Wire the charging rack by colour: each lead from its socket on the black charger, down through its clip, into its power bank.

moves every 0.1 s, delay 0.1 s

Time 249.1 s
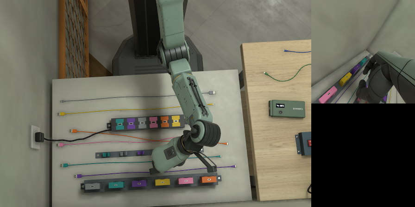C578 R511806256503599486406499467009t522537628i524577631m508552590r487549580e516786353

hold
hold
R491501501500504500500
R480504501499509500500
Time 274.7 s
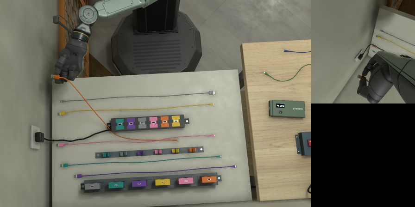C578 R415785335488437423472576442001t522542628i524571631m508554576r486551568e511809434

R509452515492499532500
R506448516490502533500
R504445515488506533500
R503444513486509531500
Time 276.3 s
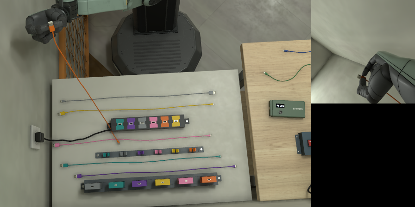C578 R427728350554435446417469454001t523542629i524570631m508554576r486551567e495809426

hold
hold
hold
hold
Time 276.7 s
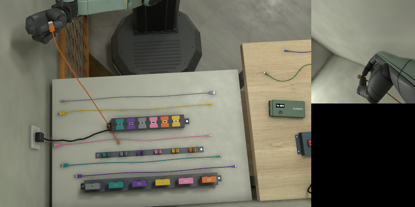C578 R427728350554435446417469454001t523542629i524570631m508554576r486551567e495809426

hold
hold
hold
hold
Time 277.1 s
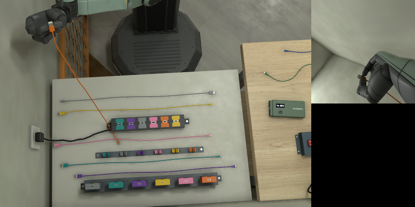C578 R427728350553435446417469454001t523542629i524570631m508554576r486551567e495809426

hold
R499504505500499499500
R497509511500498497500
R496517520499496494500
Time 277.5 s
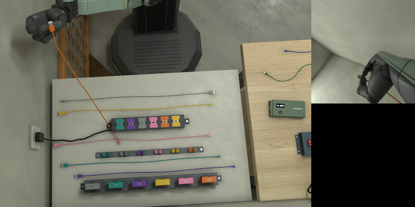C578 R427729351553434446417470454001t523542629i524570631m508554576r486551567e496809427

R495523527498494492500
R494527531498493491500
R493528532498493490500
R493529532498493490500
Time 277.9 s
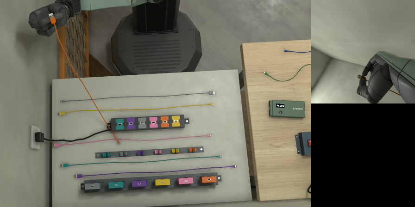C578 R424739364548427452418480447001t523542629i524570631m508554576r486551567e503809430

R493530531498492490500
R492530531498493490500
R492530531497493490500
R493531531497493490500
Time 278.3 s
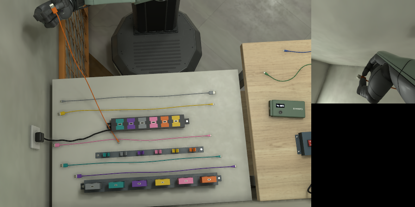C578 R421752378541418459421492439001t523542629i524570631m508554576r486551567e508809431

R493531530497494490500
R494531530497494490500
R494531530496493490500
R493532530496494490500
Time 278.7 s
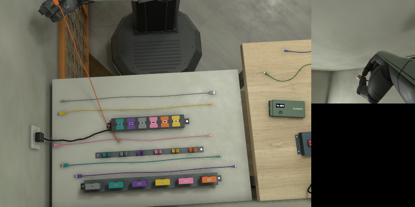C578 R417766392530411466427501432001t523542629i524570631m508554576r486551567e510809430

R493532530497494490500
R494532529497494489500
R494532528496495489500
R494528525496495490500
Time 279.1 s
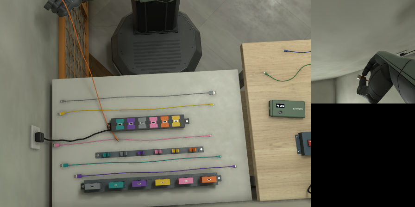C578 R414782407516405474435510425001t523542629i524570631m508554576r486551567e509809430

R494521523497496492500
R495511519498497495500
R496503515499498497500
R496498512500499498500t501508496i501493497
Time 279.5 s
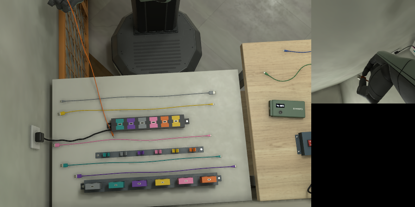C578 R411787416508403477440514421001t523542629i524570631m508554576r486551567e506809430

R497495510t501505497i501496498r500501500
R497495507t501504498
R498497504500500499500r500500501
R499499502
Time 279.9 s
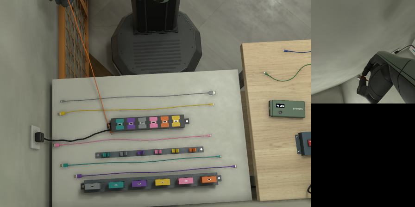C578 R410786419507403477440515421001t523542629i524570631m508554576r486552567e505809430

Rm500500501
hold
hold
hold
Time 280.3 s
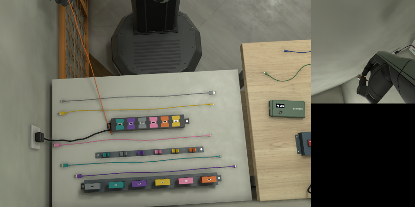C578 R410786419506403477440515421001t523542629i524570631m508554577r486551568e505809430

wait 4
R500499501
R499498503
R499498504
R499498504
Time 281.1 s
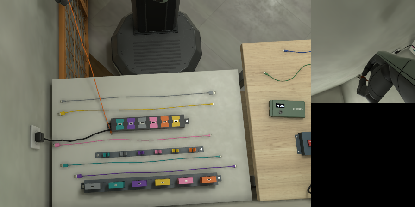C578 R410785421506403476440515421001t523542629i524570631m508554577r486551568e505809430

R499498503
R499498502
hold
hold
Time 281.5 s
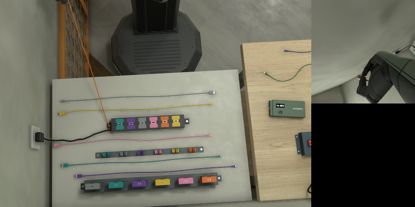C578 R409785421506403476440515421001t523542629i524570631m508554577r486551568e505809430

hold
R500502501
R499503502
R499503504
R499504504501499499500
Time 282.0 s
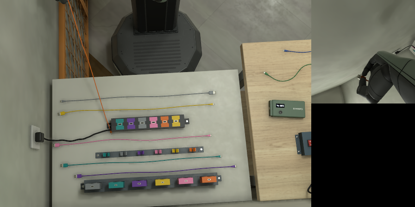C578 R409786422506403477440515421001t523542629i524570631m508554577r486551568e504809430

R499505504
R499505504500500500500
R498505504
R498505505
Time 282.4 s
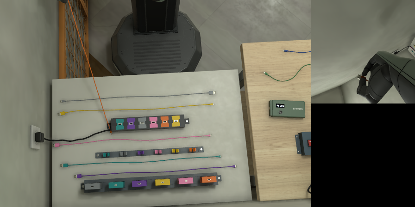C578 R408788424506403476441516421001t523542629i524570631m508554577r486551568e502809431

R498505505
R499505504
R499504503
R499503502
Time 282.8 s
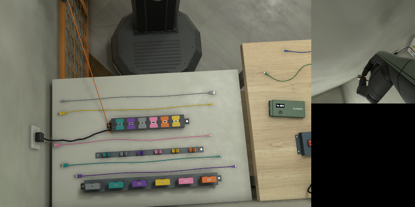C578 R408790426506403476441516421001t523542629i524570631m508554577r486551568e500809432

hold
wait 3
R500500501
R500502502
R499503503
